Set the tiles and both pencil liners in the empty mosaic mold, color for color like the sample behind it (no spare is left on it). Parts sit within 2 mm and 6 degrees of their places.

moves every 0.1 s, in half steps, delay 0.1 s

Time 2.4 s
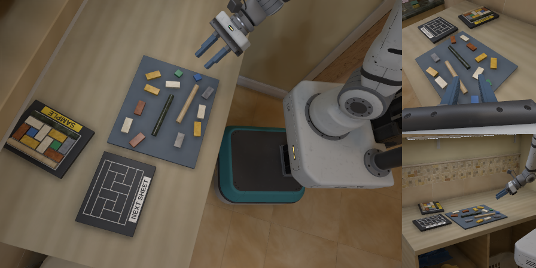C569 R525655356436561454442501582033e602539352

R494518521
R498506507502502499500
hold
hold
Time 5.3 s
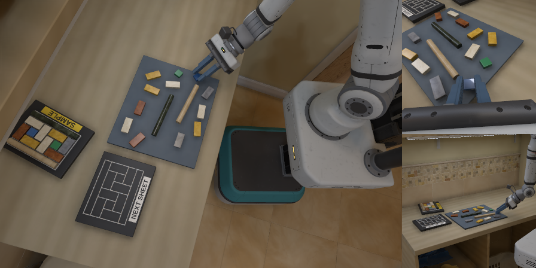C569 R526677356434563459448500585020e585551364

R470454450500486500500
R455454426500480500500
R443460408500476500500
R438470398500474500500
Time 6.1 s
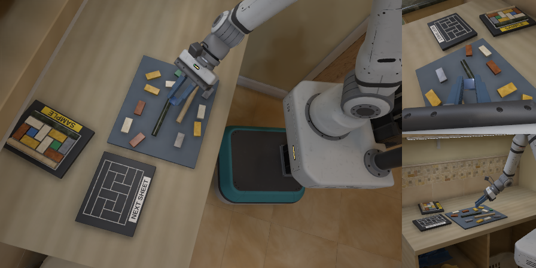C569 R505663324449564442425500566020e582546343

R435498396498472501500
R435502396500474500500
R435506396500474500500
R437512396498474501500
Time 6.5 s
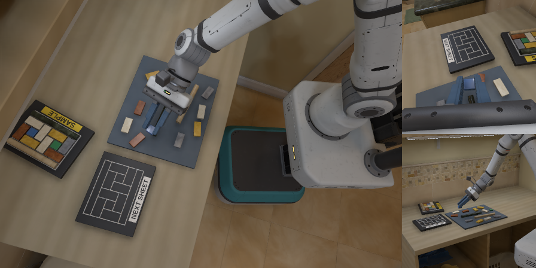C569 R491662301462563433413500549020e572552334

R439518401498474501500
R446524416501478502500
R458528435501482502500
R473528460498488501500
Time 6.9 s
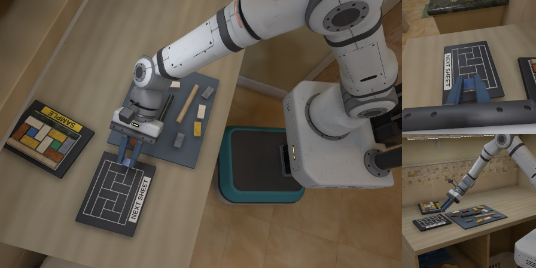C569 R478666279476563427405500532020e559563325

R485526479
R496516493
hold
hold
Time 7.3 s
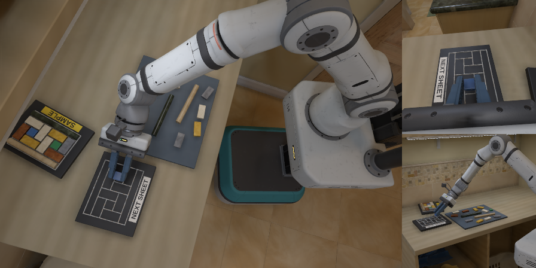C569 R474671273479563425404500527020e554570322

hold
R499512498
R499524496500498500500
R499526498
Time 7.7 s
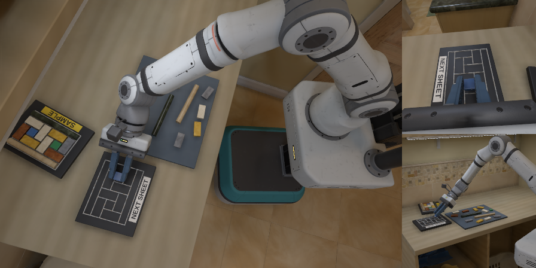C569 R474673273479563425404500527020e553570322

R502520499
R502512499
R500508500
hold
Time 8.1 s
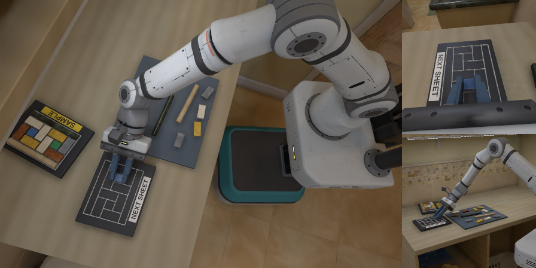C569 R474677273480563425403500526020e551573322

R500502500
hold
hold
R500502500500500500510
R500502500500500500507
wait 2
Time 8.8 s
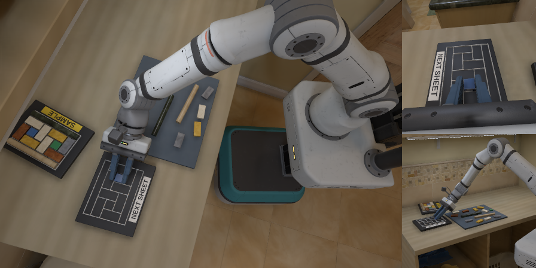C569 R474677273480563425403500526026e551573322

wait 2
R500494500
R500486500
R502478501
R504472507
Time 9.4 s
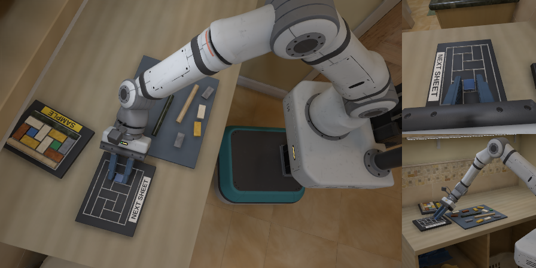C569 R474676273480563425403500526027e551573322

R511468522500498500530
R520464544500496500500
R530464570500494500500
R540468592500490500500
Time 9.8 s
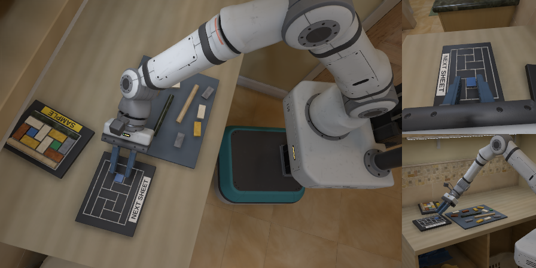C569 R476670278481563425403500525032e555568325

R546476603500488500500
R547484609499488498500
R548490611499488498500
R548494611500488500500
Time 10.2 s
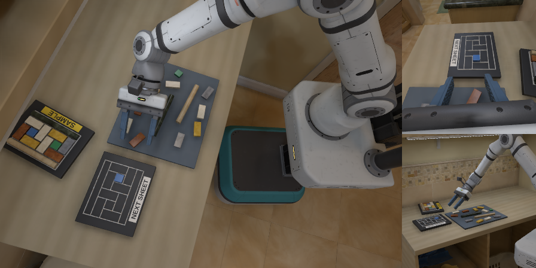C569 R486664299487563423401500517057e560562336

R550500610500488500500
R550506610500488500500
R548510611499490498500
R547516609499490498500
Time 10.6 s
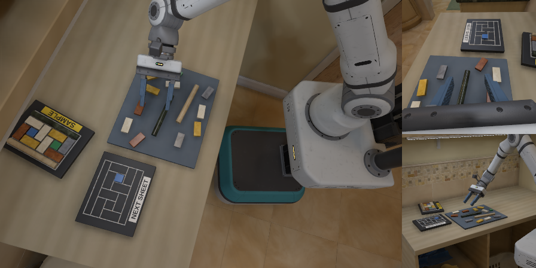C569 R496664323493562422400500509057e564561349

R543522600500488500500
R536528583500490500500
R526530557500494500500
R514530533500496500500
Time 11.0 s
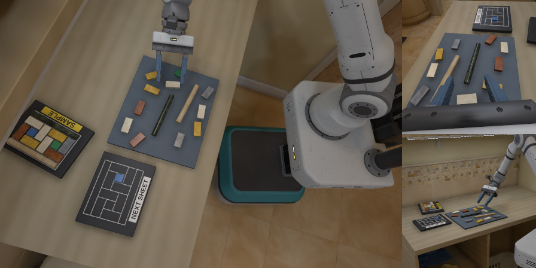C569 R505668345499562421400500502057e565565361

R507522515
hold
hold
hold
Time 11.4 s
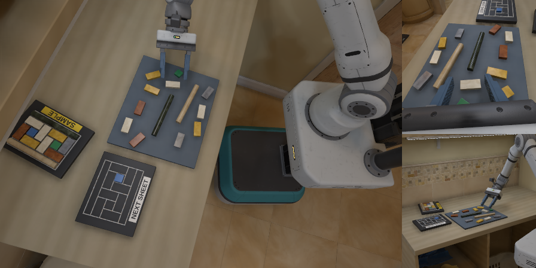C569 R507672349500561421400500500057e564568365

hold
R500508492
R498516486
R498522488
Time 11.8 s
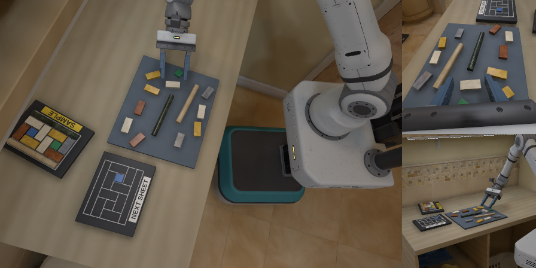C569 R507673348500562421400500500057e564568365

R499524496
R500518500
R500512500
hold
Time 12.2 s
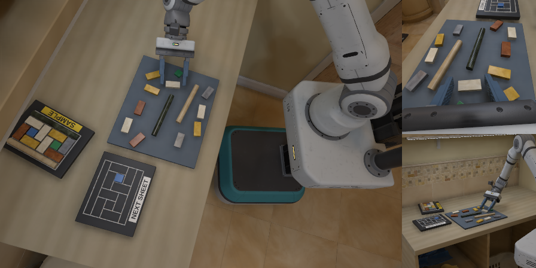C569 R507678347500562421400500500057e562571365

hold
R500500500500500500484
hold
hold
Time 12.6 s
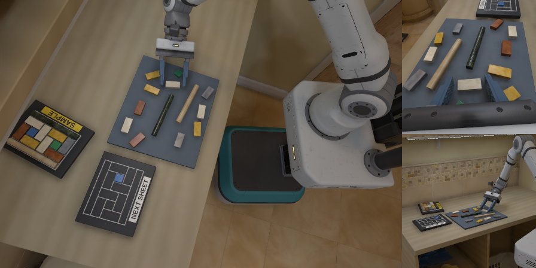C569 R507679347500562421400500500057e561571365

hold
R500496500
R499488498
R498476492500502500496
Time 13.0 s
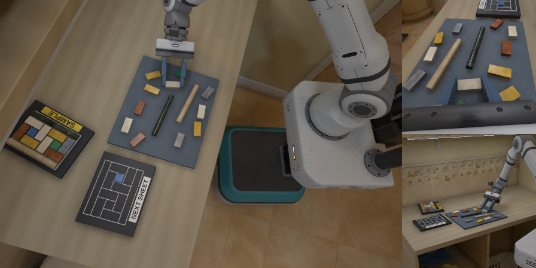C569 R507678347500562421400500500044e561571365

R493462475
R484452455500504500500
R474454428500506500500
R465458412498508501500
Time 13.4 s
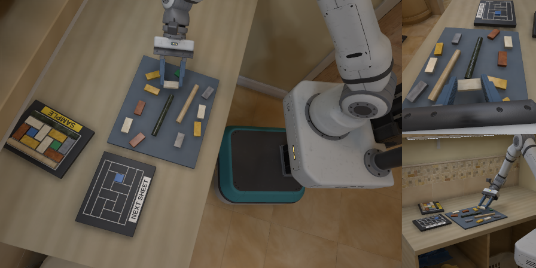C569 R505671341499562421400500502044e564566360

R460468401498510501500
R461478397500510500500
R461484397500510500500
R461488397498510501500
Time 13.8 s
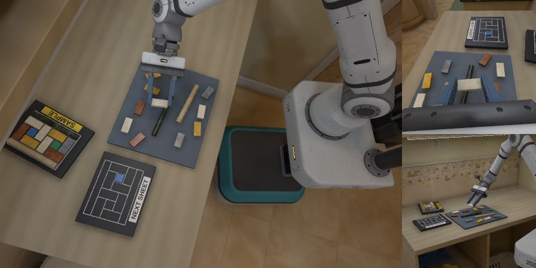C569 R497664321494562422400500508044e564561348

R459494398498510501500
R458498396500512500500
R458504396500512500500
R459508398501510502500
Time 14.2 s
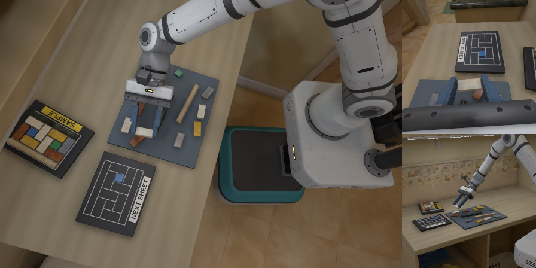C569 R488663298488561422401501516044e562561336

R459516398501510502500
R460522401500510500500
R467530418498508501500
R475534437498506501500
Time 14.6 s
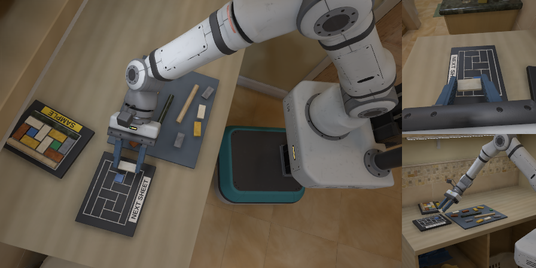C569 R479666276482562423403501523044e558565324

R485532463500504500500
R493526483
R496514495
hold
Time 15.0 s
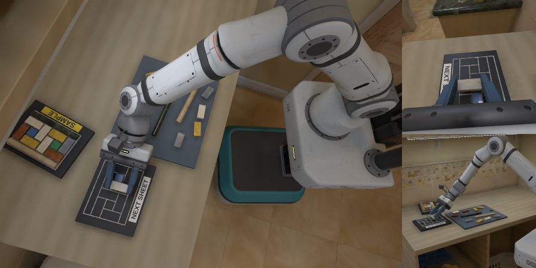C569 R476672266480562424403501526044e554571318

hold
R502500501
R502502501
R500510500500502500500
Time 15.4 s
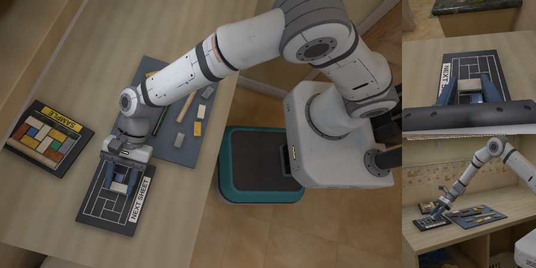C569 R476673266480562424403501526044e553571318

R500516500
R500516500
R500514500
R500508500
